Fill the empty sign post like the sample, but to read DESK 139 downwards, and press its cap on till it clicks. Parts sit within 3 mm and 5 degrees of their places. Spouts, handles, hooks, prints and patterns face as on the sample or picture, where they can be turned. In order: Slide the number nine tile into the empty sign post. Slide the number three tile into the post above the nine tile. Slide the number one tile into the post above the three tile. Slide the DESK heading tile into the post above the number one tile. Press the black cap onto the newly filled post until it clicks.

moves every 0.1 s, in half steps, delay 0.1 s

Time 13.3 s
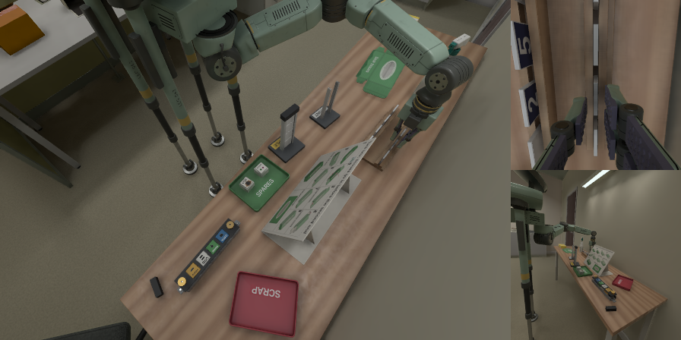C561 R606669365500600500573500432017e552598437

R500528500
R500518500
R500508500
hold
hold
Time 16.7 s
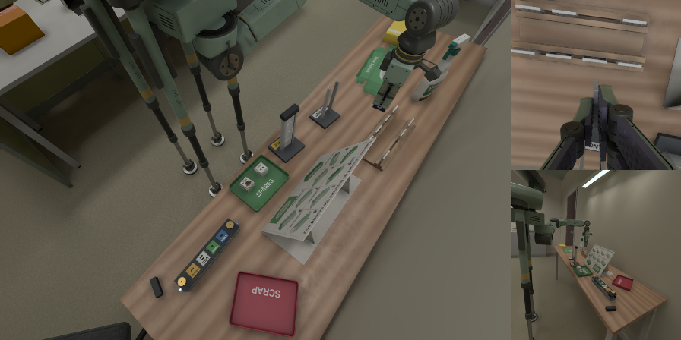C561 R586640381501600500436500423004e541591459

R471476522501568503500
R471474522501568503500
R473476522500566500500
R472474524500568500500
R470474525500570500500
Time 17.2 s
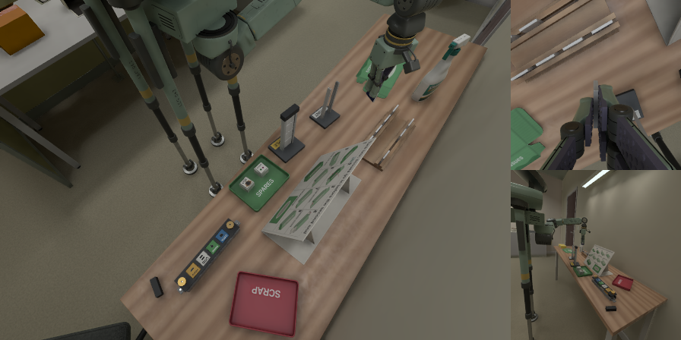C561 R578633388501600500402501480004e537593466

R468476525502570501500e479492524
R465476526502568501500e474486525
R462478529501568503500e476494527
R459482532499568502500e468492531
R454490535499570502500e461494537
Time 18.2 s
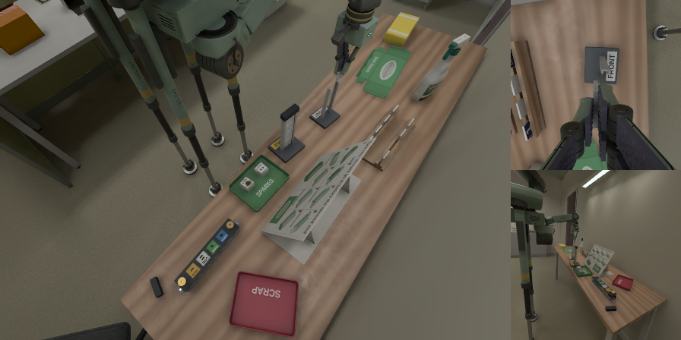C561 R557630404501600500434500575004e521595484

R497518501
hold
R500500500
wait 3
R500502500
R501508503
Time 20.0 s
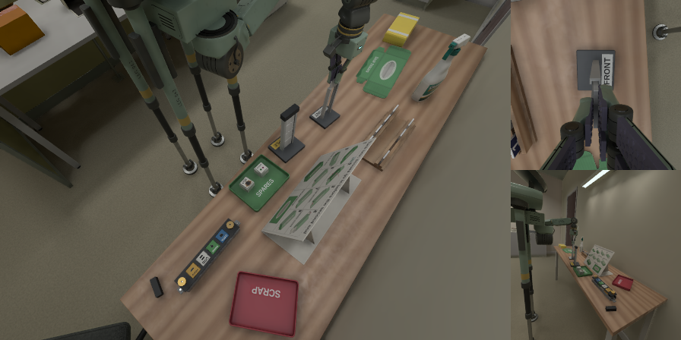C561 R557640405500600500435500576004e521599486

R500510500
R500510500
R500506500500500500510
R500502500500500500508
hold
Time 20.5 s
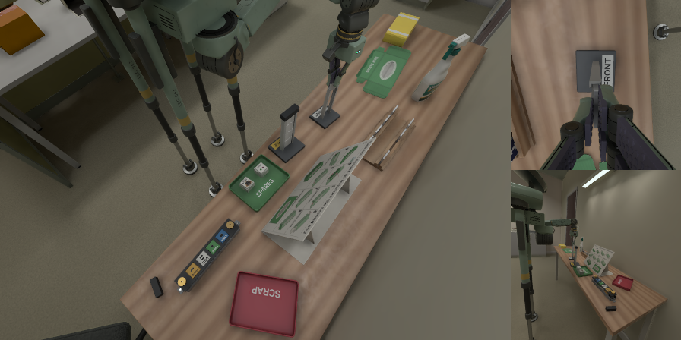C561 R557642405500600500435500576004e521600486

hold
hold
hold
hold
R500488500500500500511
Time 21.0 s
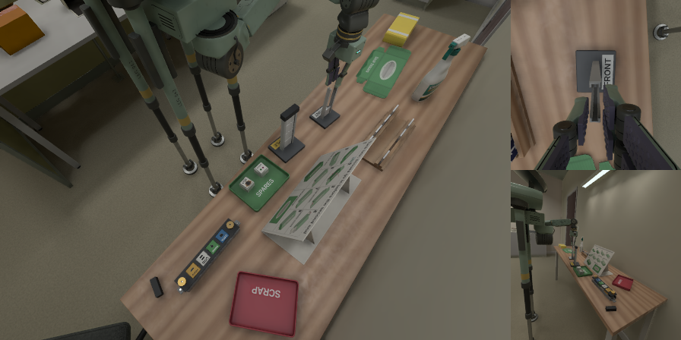C561 R557642405500600500435500576014e521600486

R503474497
R521458488
R543450479500498500500
R571460466500496500500
R590480455
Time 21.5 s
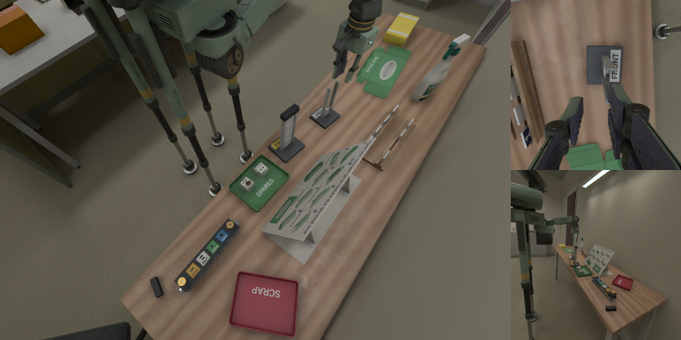C561 R565632401500600500434500575025e526595479

R601504448501496498500
R601522448501494498500
R598538450501494498500
R595548453501494498500
R592554454499494497500
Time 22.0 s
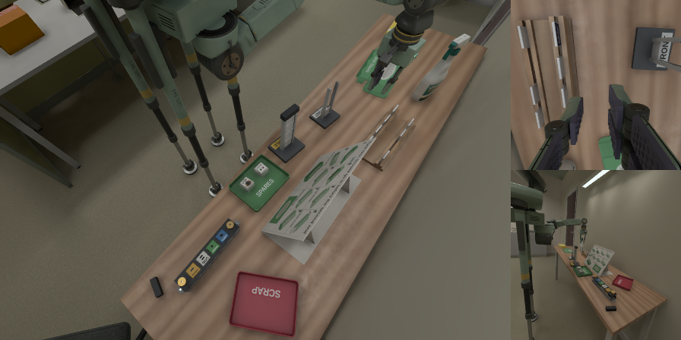C561 R590638388499600500430499572025e542597461

R590558455499494497500
R588564455499494497500
R583568457
R567572466501496496500
R550572477
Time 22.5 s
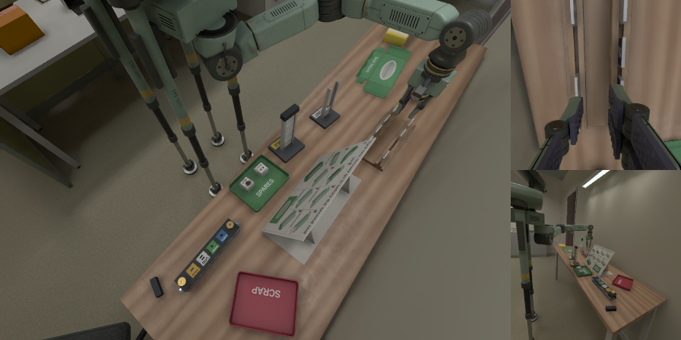C561 R610652378499600500428499569025e551603446

R530558487
R513540494
R503520499
hold
hold
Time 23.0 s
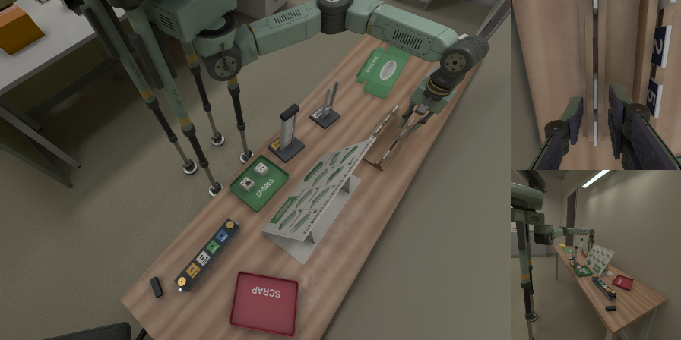C561 R616663375500600501427500568025e554609440

hold
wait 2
R502506501500500500492
R502512501
R500524500
R500532500
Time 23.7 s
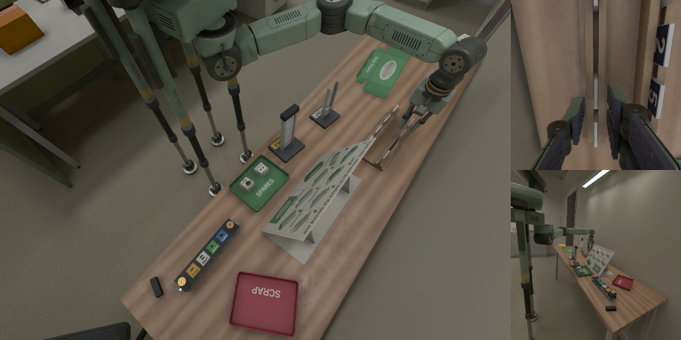C561 R616665375500600500427500568017e554611441

R499536502
R500534500
R500528500
R500518500
hold
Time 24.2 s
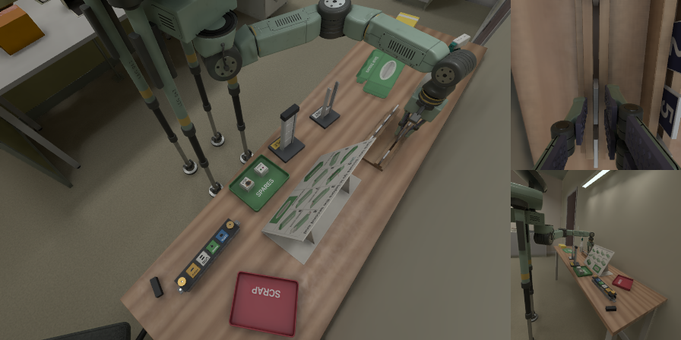C561 R616673375500600500427500568017e554614441

R500502500
R500500500500500500483
hold
hold
hold
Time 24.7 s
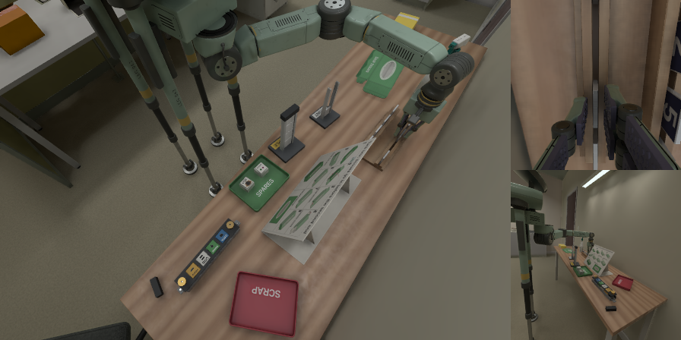C561 R616674375500600500427500568010e554615441

hold
hold
hold
hold
R500490500
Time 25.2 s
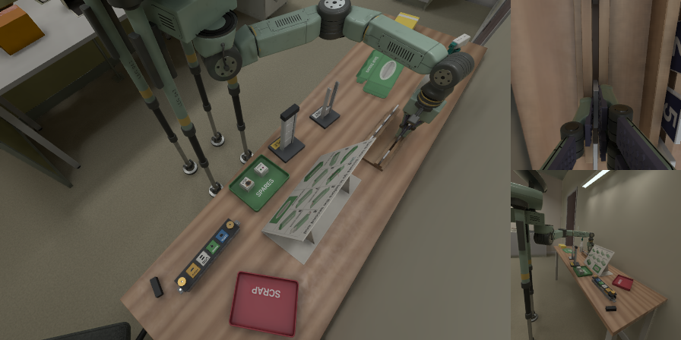C561 R616674375500600500427500568004e554615441

R500476500
R496458501
R490446503500496500500
R478436507500476500500
R466434511499452502500
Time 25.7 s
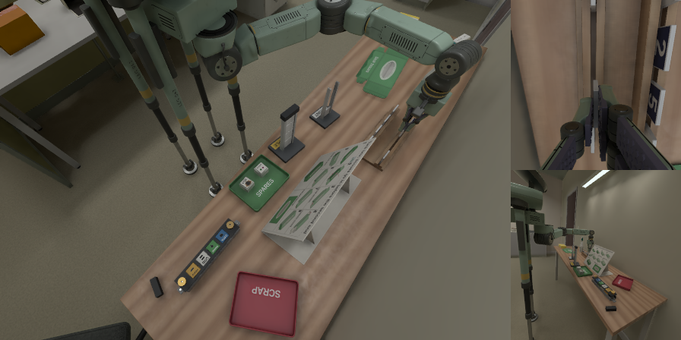C561 R614663376501600500422500563004e553609443

R459442513499438502500
R459450515499434502500
R459458515500432500500
R459460515500430500500
R459466513499430502500
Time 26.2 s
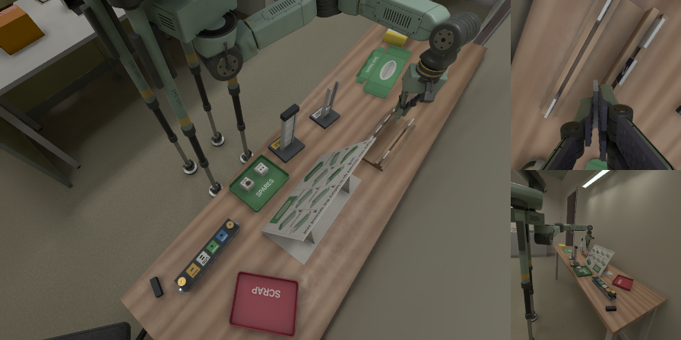C561 R603649380501600500400501509004e548600451

R461470514499432502500
R461470514499430502500
R461470514500432500500
R461472514500432500500
R461474514499430502500
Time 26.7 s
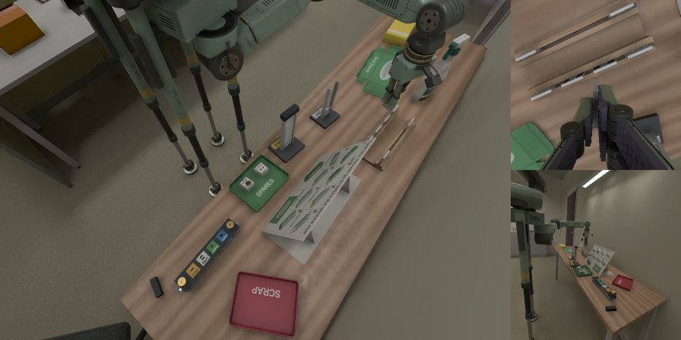C561 R594642383501600500411501455004e543593456

R463474515499432502500e478478520
R463472515499432502500e482488521
R463474515499430502500e478484522
R462474516501430503500e480488521
R462474518502430501500e479494522
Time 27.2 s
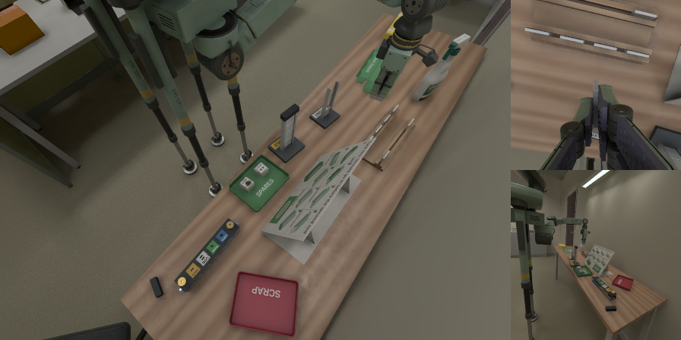C561 R584636387500600499454500411004e537587463

R462474518500432500500e483504526
R460474522500432500500e483504526
R462474525499432502500e482506528
R458476528499430502500e477502528
R455480533501430503500e472502532
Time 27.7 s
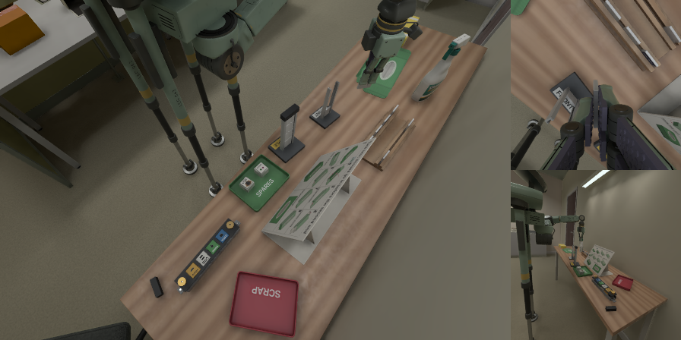C561 R573628393501600499515499401004e531587469

R447488536501432503500e463498538
R444498540499434502500e457502544
R444516540500452500500e454508545
R449532535502472501500
R466538524501486503500
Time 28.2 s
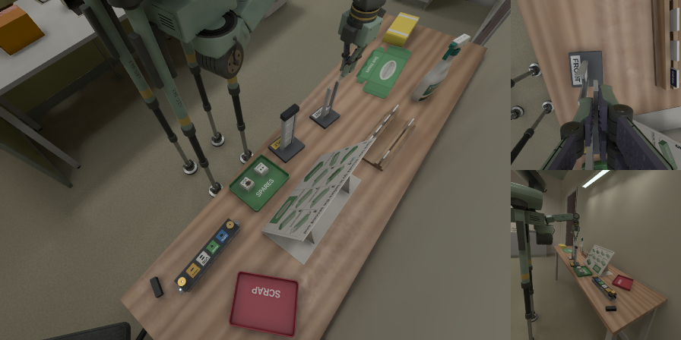C561 R559629402501600500562499422004e521588480

R485530512
R497518503
hold
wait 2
R501502498
R501506498500502500500
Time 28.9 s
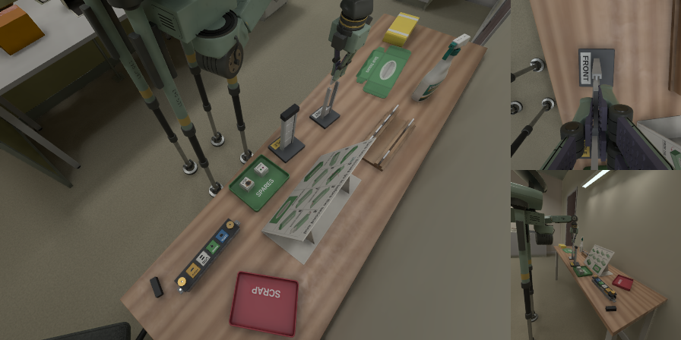C561 R556634405500600500566500424004e517590484

R501510498
R502512501
R502512501
R500512500
R498512499
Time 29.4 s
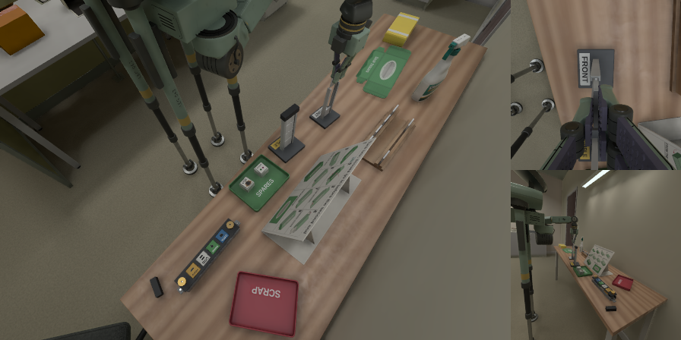C561 R557636404500600500565500424004e518592484

R498512499
R500512500
R500512500
R500512500
R500512500
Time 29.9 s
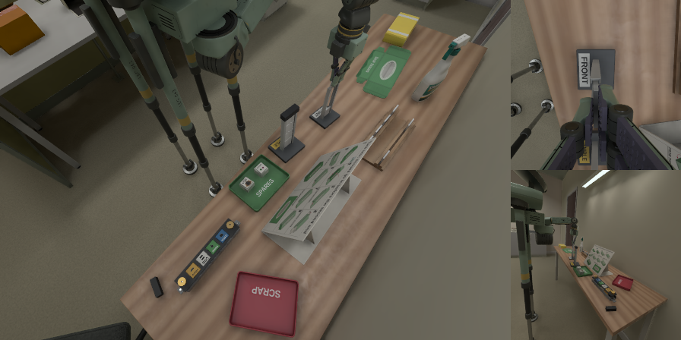C561 R556640404500600500565500424004e518593485

R500510500
R500508500
R500506500500500500510
R500504500500500500508
hold
